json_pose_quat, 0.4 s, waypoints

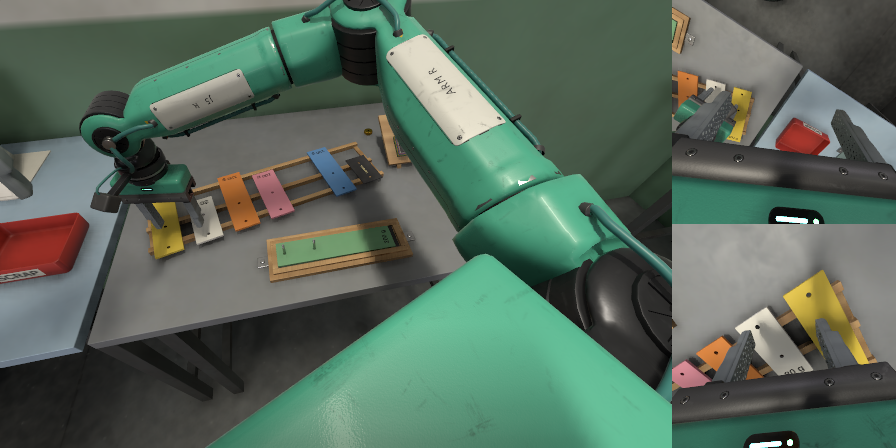R 598 4 71, -1 0 -100, 52 86 -1, 67. L 462 153 319, 0 0 -100, 0 100 0, 110. Base. Camera 119 -42 513, 53 -36 -77, -56 -83 0
{"right": {"position": [0.598, 0.004, 0.071], "rotation": [0.004, -0.268, -0.963, 0.002], "gripper": 0.067}, "left": {"position": [0.462, 0.153, 0.319], "rotation": [0.001, 0.000, -1.000, -0.001], "gripper": 0.110}, "base": [0.000, 0.000, 0.000]}

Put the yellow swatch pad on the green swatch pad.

{"right": {"position": [0.634, 0.043, 0.070], "rotation": [-0.001, -0.071, -0.997, -0.002]}, "left": {"rotation": [0.000, 0.000, -1.000, -0.001]}}
